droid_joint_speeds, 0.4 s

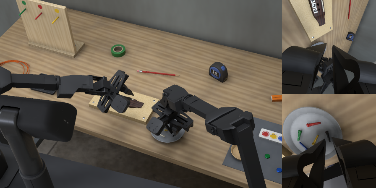R joints 50 28 86 0 66 -109, 363 -111 23, 0 1 -100, -37 -93 -1, 15. L joints 55 12 100 -26 26 -51, 396 50 129, 54 -45 -71, 60 -39 70, 14. Camera -628 -434 1314, 64 28 -72, 32 -94 -8

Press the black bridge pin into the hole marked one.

[0.00, 0.02, 0.02, 0.01, -0.02, 0.00, 0.78, 0.00, 0.00, 0.00, 0.00, 0.00, 0.00, 0.79]
